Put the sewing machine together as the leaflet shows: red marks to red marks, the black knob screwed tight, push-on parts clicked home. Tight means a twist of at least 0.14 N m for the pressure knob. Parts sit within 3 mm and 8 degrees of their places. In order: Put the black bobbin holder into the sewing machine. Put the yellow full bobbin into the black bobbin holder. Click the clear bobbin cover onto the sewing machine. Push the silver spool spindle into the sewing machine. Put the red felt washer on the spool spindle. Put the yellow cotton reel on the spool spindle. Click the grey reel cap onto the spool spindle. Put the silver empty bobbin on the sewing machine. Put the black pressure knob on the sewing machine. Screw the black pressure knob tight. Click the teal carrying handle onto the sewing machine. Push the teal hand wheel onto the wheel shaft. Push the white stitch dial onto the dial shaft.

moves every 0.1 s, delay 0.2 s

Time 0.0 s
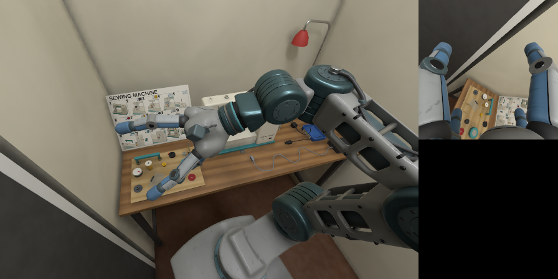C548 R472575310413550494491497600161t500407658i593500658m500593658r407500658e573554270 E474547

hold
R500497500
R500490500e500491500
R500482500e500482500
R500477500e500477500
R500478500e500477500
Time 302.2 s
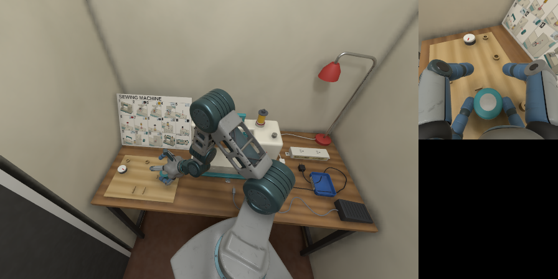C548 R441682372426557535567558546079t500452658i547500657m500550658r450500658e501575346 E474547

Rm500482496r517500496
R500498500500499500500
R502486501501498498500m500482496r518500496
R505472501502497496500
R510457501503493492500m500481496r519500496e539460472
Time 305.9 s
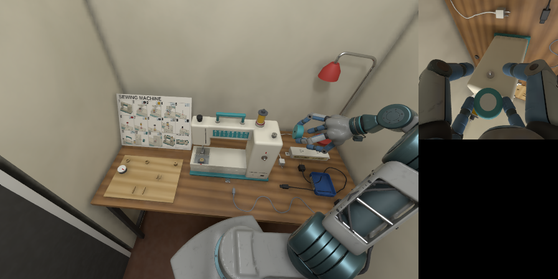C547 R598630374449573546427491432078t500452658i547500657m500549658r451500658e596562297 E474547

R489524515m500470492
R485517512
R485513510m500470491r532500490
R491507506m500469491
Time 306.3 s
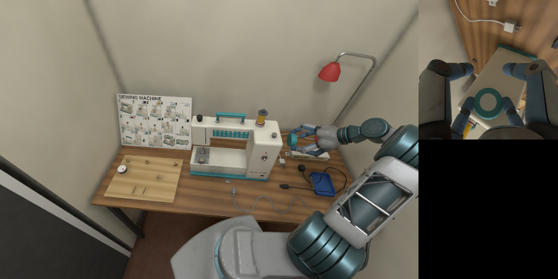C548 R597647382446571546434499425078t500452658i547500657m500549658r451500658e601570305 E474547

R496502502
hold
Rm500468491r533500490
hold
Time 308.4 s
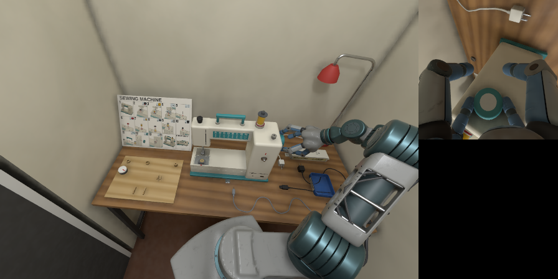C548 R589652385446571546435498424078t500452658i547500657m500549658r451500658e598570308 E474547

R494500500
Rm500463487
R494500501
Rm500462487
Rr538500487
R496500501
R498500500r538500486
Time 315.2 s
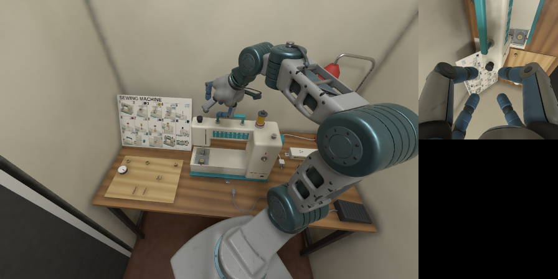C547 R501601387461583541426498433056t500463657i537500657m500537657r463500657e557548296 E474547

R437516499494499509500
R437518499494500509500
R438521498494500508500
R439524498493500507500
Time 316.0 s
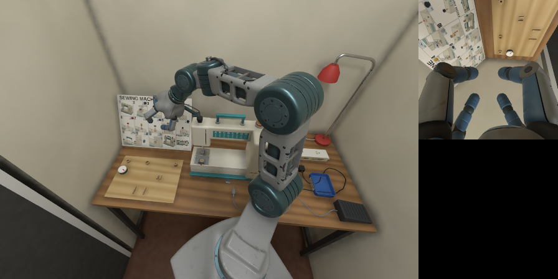C548 R447617385444579525429470436056t500463657i537500657m500537657r463500657e534550321 E474547

R447537497492502498500
R447539497492503493500
R448542496492504489500
R451544496492504486500
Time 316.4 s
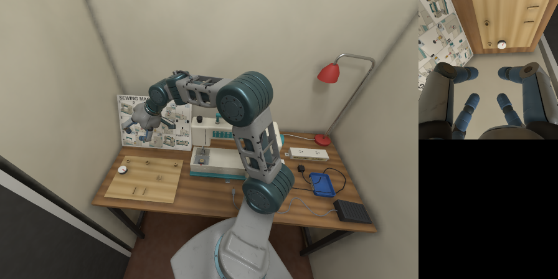C548 R423631383443580517429461442056t500463657i537500657m500537657r463500657e515557333 E474547

R453547496492504482500
R456550496492505479500
R460554496493505478500
R466557497495505479500
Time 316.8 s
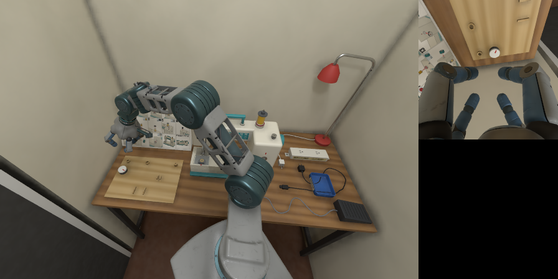C548 R400652381465594507417473451056t500463657i537500657m500537657r463500657e478573343 E474547

R473558497497505483500
R480556497499504487500
R488546498500503492500
R493533499500502495500
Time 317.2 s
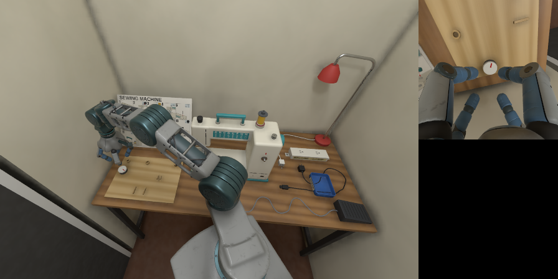C548 R388677379493600500409494459056t500463657i537500657m500537657r463500657e450596344 E474547

R498516501
R499505501
hold
hold
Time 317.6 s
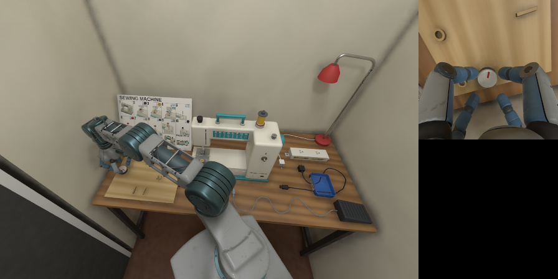C548 R385688379500600499408500461056t500463657i537500657m500537657r463500657e445604343 E474547

hold
hold
R500510501
R500519500
R500522500
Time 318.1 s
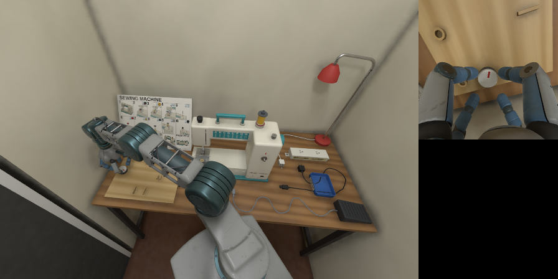C548 R385688379500600500408500461056t500463657i537500657m500537657r463500657e444604343 E474547

R500517500
R500509500
R500503500
hold
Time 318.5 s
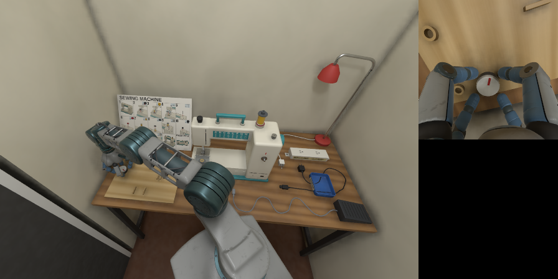C548 R385696379500600500408500461056t500463657i537500657m500537657r463500657e443608343 E474547

Rt500505500i495500500m500495500r504500500
hold
Rt500505500i495500500m500495500r504500500
Rt500505500i495500500m500495500r504500500
Rt500505500i495500500m500495500r504500500
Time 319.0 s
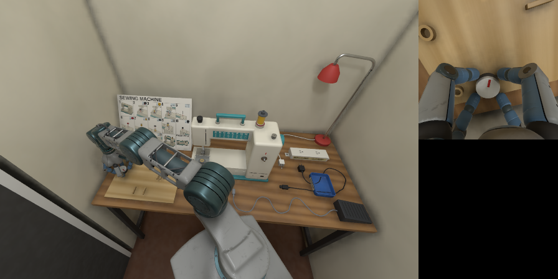C548 R385697379500600500408500461049t500467657i534500657m500534657r465500657e443609343 E474547

Rt500505500i495500500m500495500r504500500
Rt500499500i500500499m500501500r504500500
Rt500504499i495500498m500494498r504500499
Rt500510496i486500494m500485494r513500495
Rt500514494i479500491m500479491r519500492
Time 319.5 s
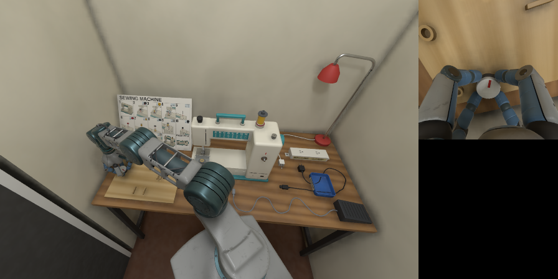C548 R385697379500600500408500461041t500471658i530500658m500531658r469500658e443609343 E474547

Rt500511495i484500493m500483493r515500493
Rt500510496r514500494
Ri484500494m500483493r515500494
hold
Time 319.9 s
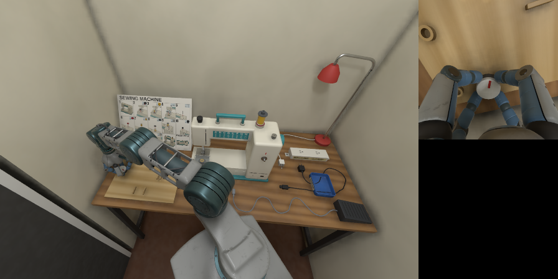C548 R385697379500600500408500461038t500473657i528500657m500529657r471500657e443609343 E474547

hold
R500494500t500511496i483500493m500481492r516500493
R500488500e504498501
R500485500e503496501
R500486500
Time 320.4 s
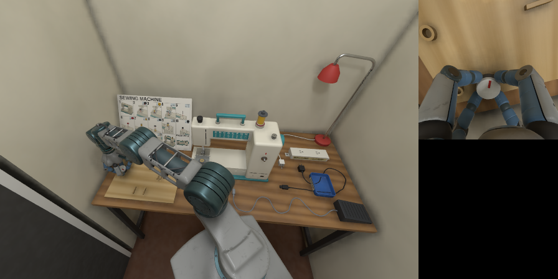C548 R385695379500600500408500461038t500472657i528500657m500529657r471500657e443608343 E474547

R500490500
hold
hold
hold
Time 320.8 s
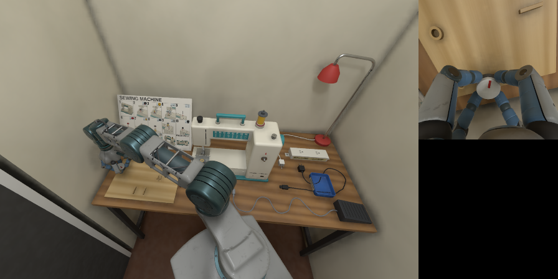C547 R385691379500600500408500461038t500472657i528500657m500529657r471500657e445606344 E474547

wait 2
E495501
E480503
E457505
E429509
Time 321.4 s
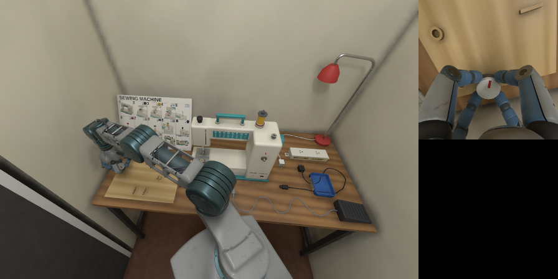C548 R383691378500600500408500460038t500472657i528500657m500529657r471500657e443606343 E473547

E403512
E379515
E359518
E343520
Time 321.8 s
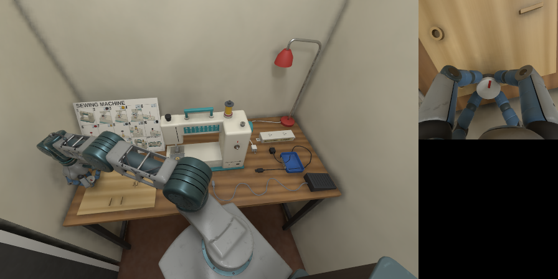C549 R350690345500600500421500439038t500472657i528500657m500529657r471500657e417605326 E459549

E332522
E327522
E328522
E334521
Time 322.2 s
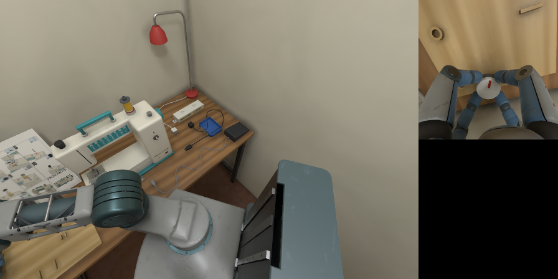C554 R311688232500600500475500403038t500472657i528500657m500529657r471500657e376604257 E421554

E346520
E363517
E385515
E410511
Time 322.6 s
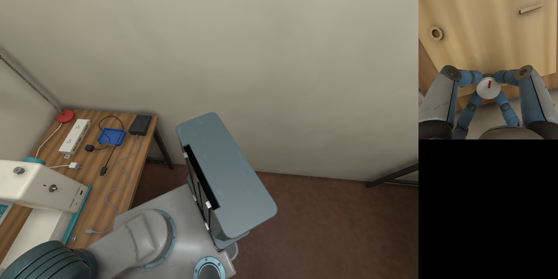C560 R360687107500600500546500411038t500472657i528500657m500529657r471500657e390602169 E379559

E438508
hold
hold
hold
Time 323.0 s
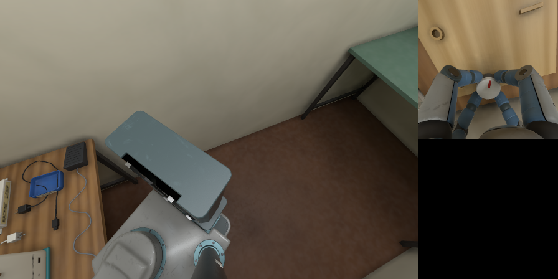C563 R427686060500600500579500439038t500472657i528500657m500529657r471500657e428601130 E354563

hold
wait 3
E502500
E514498
E535494
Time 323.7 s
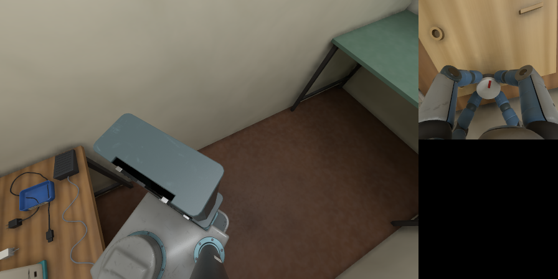C563 R436686057500600500583500444038t500472657i528500657m500529657r471500657e433601127 E351563

E561489
E589484
E614480
E635477
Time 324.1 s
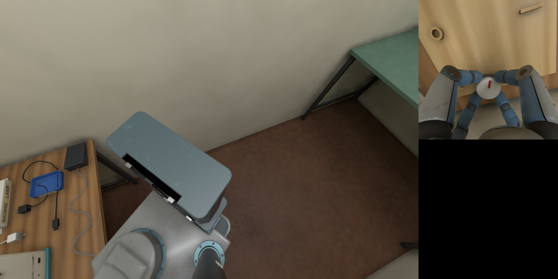C562 R415686066500600500575500434038t500472657i528500657m500529657r471500657e420601135 E358562

E653474
Ri483501493m501481492r516501493 E665471
Ri483501493m501481492r516501493 E672470
Ri483501493m501481492r516501493 E674470
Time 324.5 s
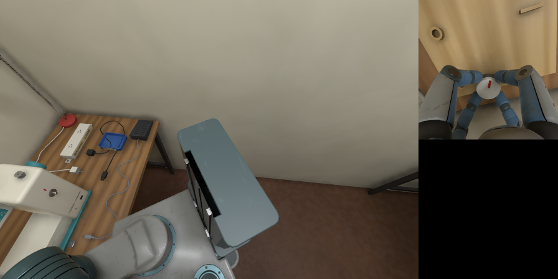C557 R339688133500600500529500404038t500472657i528500657m500529657r471500657e381603189 E390556

Ri483501493m501481492r516501493 E670471
Ri483501493m501481492r516501493 E660472
Ri483501493m501481492r516501493 E645474
Ri483501493m501481492r516501493 E626478
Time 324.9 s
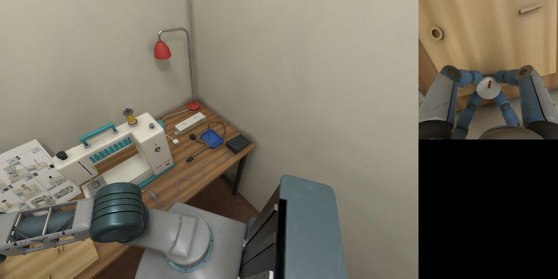C549 R315690268500600500456500410038t500472657i528500657m500529657r471500657e383606280 E433549

Ri483501493m501481492r516501493 E603482
Ri483501493m501481492r516501493 E576487
Ri483501493m502481492r516501493 E547492
Ri483501493m502481492r516501493
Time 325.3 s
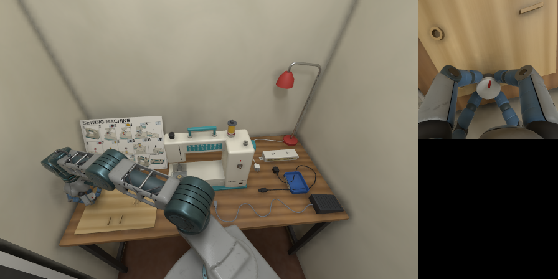C543 R366692362500600500414500450038t500472657i528500657m500529657r471500657e430608335 E466543

Ri483501493m502481492r516501493
Ri483501493m502481492r516501493
Ri483501493m502481492r516501493
Ri483501493m502481492r516501493
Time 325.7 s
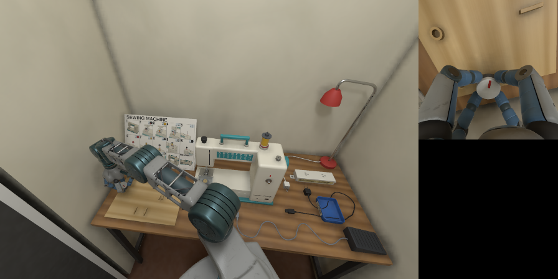C542 R389693381500600500407500464038t500472657i528500657m500529657r471500657e448608344 E476541

Ri483501493m502481492r516501493
Ri483501493m502481492r516501493
Ri483501493m502481492r516501493 B496500500
Ri483501493m502481492r516501493 B487500500
Ri483501493m502481492r516501493 B476500500
Ri483501493m502481492r516501493 B465500499
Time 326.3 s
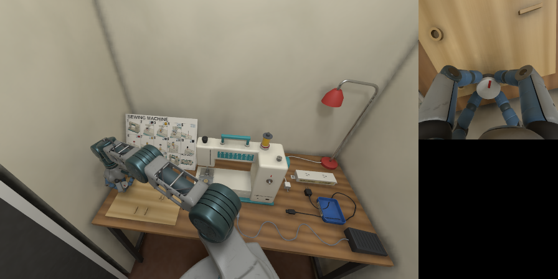C542 R390693381500600500407500464038t500472657i528500657m500529657r471500657e449608344 E476541

Rt500510496i483501493m502481492r516501493 B455500498
Ri483501493m502481492r516501493 B446500498
Ri483501493m502481492r516501493 B440500498
Ri483501493m502481492r516501493 B437500499
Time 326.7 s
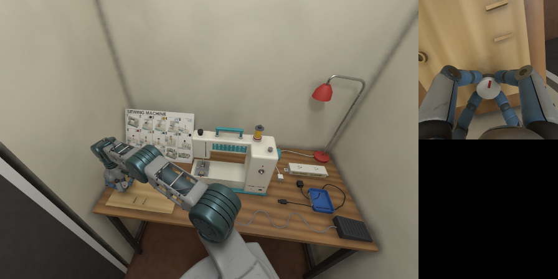C542 R390693381500600500407500464038t500472657i528500657m500529657r471500657e447608346 E476541

Ri483501493m502481492r516501493 B435500499
Ri483501493m502481492r516501493 B435500499
Ri483501493m502481492r516501493 B438500500
Ri483501493m502481492r516501493 B443500500
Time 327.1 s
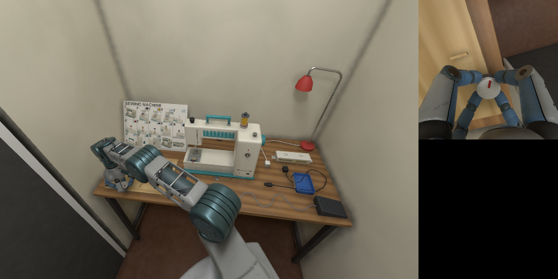C542 R390693382500600500407500464038t500472657i528500657m500529657r471500657e447608347 E476541

Ri483501493m502481492r516501493 B449500500
Ri483501493m502481492r516501493 B458500500
Ri483501493m502481492r516501493 B468500500
Ri483501493m502481492r516501493 B480500500
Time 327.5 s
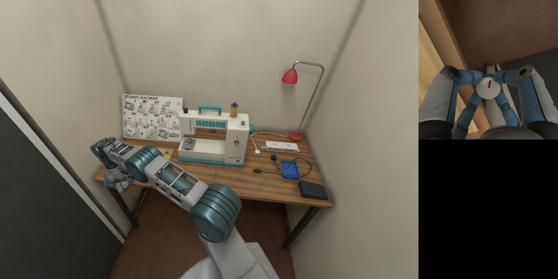C541 R390693382500600500407500464038t500472657i528500657m500529657r471500657e447608347 E476541

Ri483501493m502481492r516501493 B491500500
Ri483501493m502481492r516501493
Ri483501493m502481492r516501493
Ri483501493m502481492r516501493
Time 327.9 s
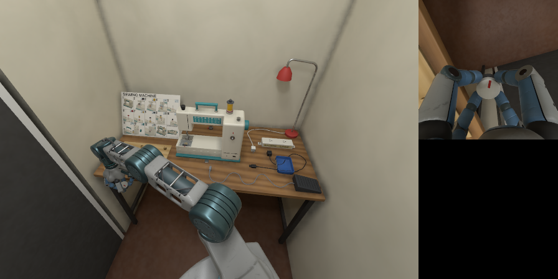C542 R390693382500600500407500464038t500472657i528500657m500529657r471500657e448608344 E476541

Ri483501493m502481492r516501493
Ri483501493m502481492r516501493
Ri483501493m502481491r516501493
Ri483501493m502481491r516501493
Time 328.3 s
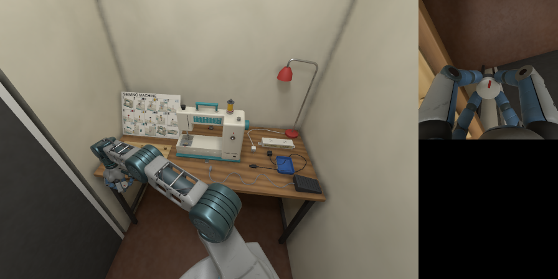C542 R390693382500600500407500464038t500472657i528500657m500529657r471500657e448608344 E476541

Ri483501493m502481492r516501493
Ri483501493m502481492r516501493
Ri483501493m502481492r516501493
R503494501501498501500i483501493m502481492r516501493
R511482502505495504500i483501493m502481492r516501493
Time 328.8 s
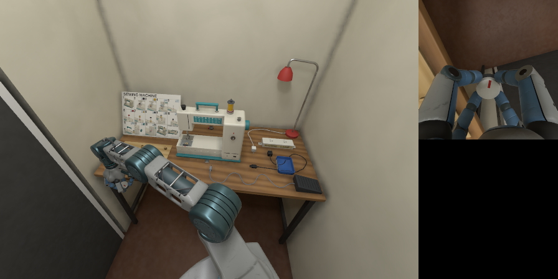C542 R390693382500600500407500464038t500472657i528500657m500529657r471500657e448608344 E476541

R521473503509491507500i483501493m502481492r516501493
R530472504514487511500t500511495i482501492m503480491r517501492
R535476504517484512500t500512495i481501491m503479490r518501491
R543478504521482512500t500513495i480501491m503478490r519501491
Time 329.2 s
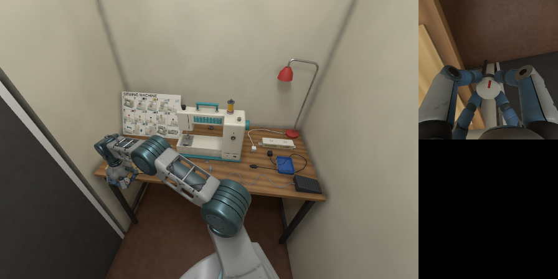C542 R395685383492599509411497455038t500472657i528500657m500529657r471500657e456598343 E476541

R549480505525480512500i478501490m503476489r521501491
R555481507526478508500i478501490m503477489r521501491
R559482509526476503500i478501490m503477489r521501491
R561484511523476496500i478501490m503477489r521501491
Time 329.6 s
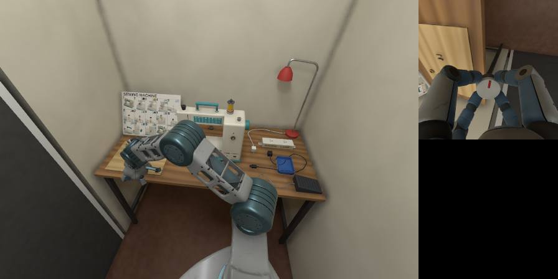C542 R416675387466586538430504429037t500472657i528500657m500529657r471500656e488575334 E476541

R563485512520477489500i478501490m503477489r521501491e548482489
R563486513517478483500i478501490m503477489r521501491
R564487513516479480500i478501490m503477489r521501491
R563488514515480477500i478501490m503477489r521501491
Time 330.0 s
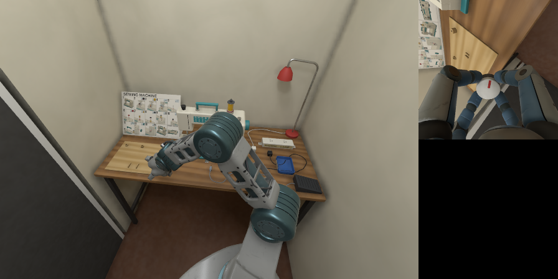C542 R439668391460577550456532416037t500472657i528500657m500529657r471500656e505568330 E476541

R563489514515482474500i478501490m503477489r521501491
R563490515517484472500i478501490m503477489r521501491
R563491514519486471500i478501490m503477489r521501491
R560492514521490471500i478501490m503477489r521501491e506499490
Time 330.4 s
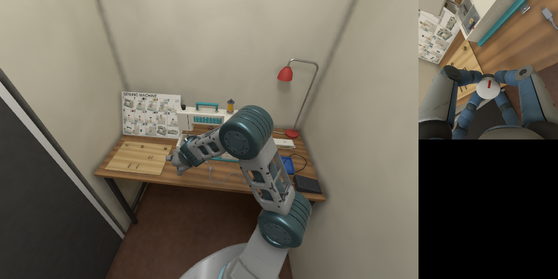C542 R467663397472577558496559420037t500472657i528500657m500529657r471500657e520562327 E476541

R557494513524493471500i478501490m503477489r521501491e493506493
R552496512526496472500i478501490m503477488r521501490e476516499
R548496512527498474500i478501490m503477488r521501490e465526504
R544497512528500476500i478501490m503477489r521501490e459542506
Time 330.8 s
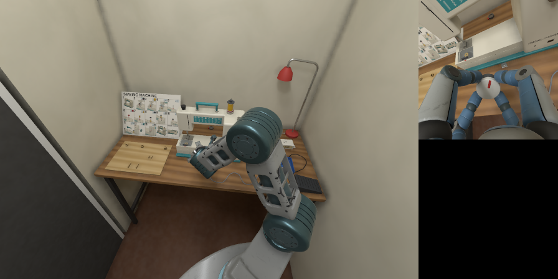C542 R493660403492563578536575444037t500472657i528500657m500529657r471500657e523561323 E476541

R541497511528501477500i478501490m503477489r521501490
R533498509523501481500i478501490m503477489r521501490
R525499508517501485500i478501490m503477489r521501490
R523500508514501488500i478501490m503477489r521501490e502542504
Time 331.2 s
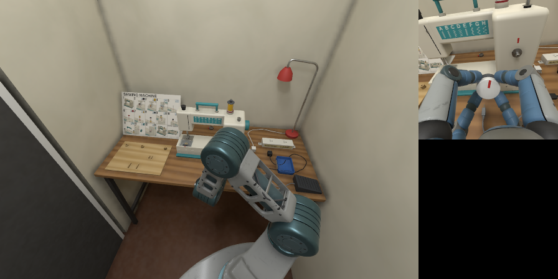C542 R512658408507530595562573472037t500472657i528500657m500529657r471500656e509576325 E476541

R523501508513501489500i478501490m503477489r521501490
R527501510512501489500i478501490m503477489r521501490e535540490
R528502516511501489500i478501490m503477489r520501490
R523501520508500492500i478501490m503477489r520501490e528527503
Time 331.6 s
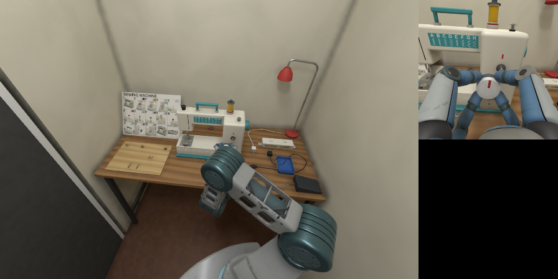C542 R522657412512509599575565485037t500472657i528500657m500529657r472500656e509594328 E476541

R512503524i478501490m503477490r520501491e518514510
R505502517i478501490m503477489r520501491
R501501508i478501490m503477489r520501491
R499500502500500500500i478501490m503477489r520501491
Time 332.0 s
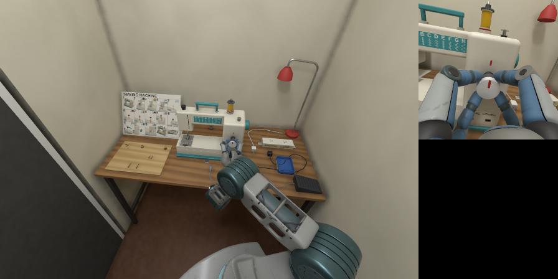C542 R530657420513499599581558490037t500472657i528500657m500529657r472500656e520605328 E476541

Ri478501490m503477489r520501491
Ri478501490m503477489r520501491
Ri478501490m503477489r520501491
Ri478501490m503477489r520501491
R500500500500500501500i478501490m503477489r520501491
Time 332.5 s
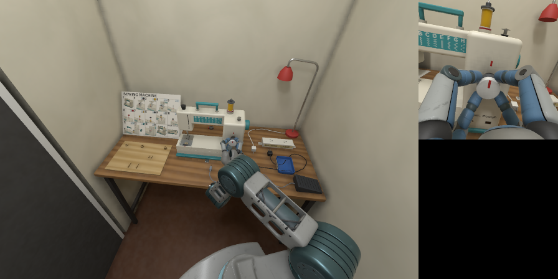C542 R530657421513499599581558490037t500472657i528500657m500529657r472500656e521605329 E476541

R501499501i478501490m503477489r520501491
R501499503500501501500i478501490m503477489r520501491
R501499506i478501490m503477489r520501491
R501500507i478501490m503477489r520501491
R501500507i478501490m503477489r520501491
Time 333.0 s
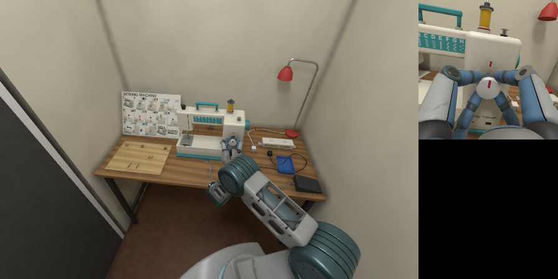C542 R531657422514499599580559489037t500472657i528500657m500529657r472500656e521604330 E476541

R501500506i478501490m503477489r520501491
Ri478501490m503477489r520501491
Ri478501489m503477489r520501491
Ri478501489m503477489r520501491
